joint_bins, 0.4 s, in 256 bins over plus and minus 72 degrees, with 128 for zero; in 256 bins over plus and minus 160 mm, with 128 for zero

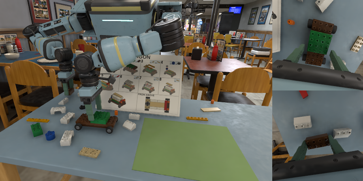R joints 81 66 -95 139 -127 77 150, 279 -260 40, 0 1 -100, 96 29 0, 63. L joints 108 13 -106 87 -97 77 -2, 480 41 66, -2 9 -100, 98 19 0, 79. Torso joints 414. Base. Camera 982 383 401, -88 -29 -37, -32 95 2

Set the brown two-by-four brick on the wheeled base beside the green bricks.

141 98 139 122 148 148 146 120 133 146 124 152 125 125 135 60 128 128 128 128
